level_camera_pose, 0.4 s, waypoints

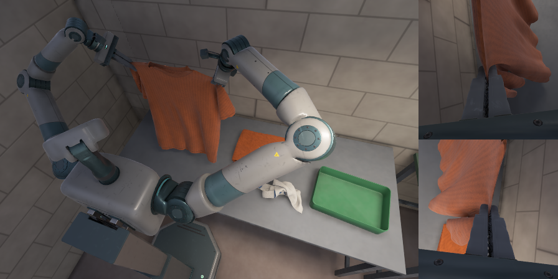R -39 605 724, -31 82 49, 31 -40 86, 3. L -401 606 858, 54 82 17, -31 39 -87, 3. Base. Camera 1342, -8 81 58, 100 10 0
R490651431469582549531460586003 L400651465554582517469539413003 B500500500

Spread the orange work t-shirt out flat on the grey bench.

R490651431470582549531460586000 L399651465555582518469539414000
